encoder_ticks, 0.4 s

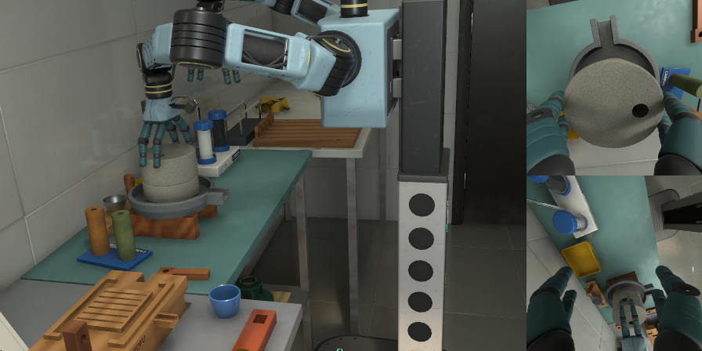R joints 116 26 -92 98 -66 91 91, 429 -35 1107, 3 8 -100, -95 31 0, 110, tips 19 -63 131, 19 63 131, -19 63 131, -19 -63 131. L joints 120 51 -121 109 -75 78 134, 454 217 980, 0 0 -100, 12 99 0, 112, tips 19 68 129, 19 -70 128, -19 -71 128, -19 69 129. Torso joints 687. Base. Camera -179 1368 1367, 31 -89 -33, -95 -31 -7
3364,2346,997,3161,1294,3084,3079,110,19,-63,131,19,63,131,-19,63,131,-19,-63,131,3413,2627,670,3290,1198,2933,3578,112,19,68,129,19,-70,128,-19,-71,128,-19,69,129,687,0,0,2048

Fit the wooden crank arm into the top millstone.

3364,2346,997,3162,1294,3084,3079,110,19,-63,131,19,63,131,-19,63,131,-19,-63,131,3414,2623,668,3290,1196,2934,3602,108,18,40,135,20,-25,134,-18,-28,135,-18,27,135,687,0,0,2048
